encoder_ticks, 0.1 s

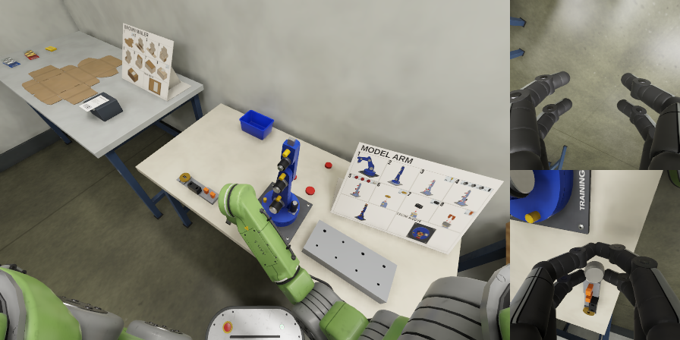R joints -40 -3 24 98 122 130 18, 445 45 112, 33 2 -94, -83 49 -28, 0, tips 18 -3 145, 18 5 146, -18 16 145, -18 -19 145. L joints 76 -16 88 42 116 152 41, 185 603 203, 0 -1 -100, -100 0 0, 58, tips 18 37 146, 18 -37 147, -18 -37 147, -18 37 147. Torso joints 657. Base. Head 0 52. Camera 106 1 796, 61 0 -79, -1 -100 0
1594,2011,2324,3168,3431,3526,2251,0,18,-3,145,18,5,146,-18,16,145,-18,-19,145,2907,1871,3047,2522,3372,3778,2515,58,18,37,146,18,-37,147,-18,-37,147,-18,37,147,657,0,0,2048,2044,2641

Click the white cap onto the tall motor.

1615,1864,2331,3330,3429,3474,2280,0,18,26,124,18,-37,110,-18,-28,114,-18,27,116,2906,1872,3045,2524,3373,3777,2516,58,18,37,146,18,-37,147,-18,-37,147,-18,37,147,657,0,0,2048,2044,2641
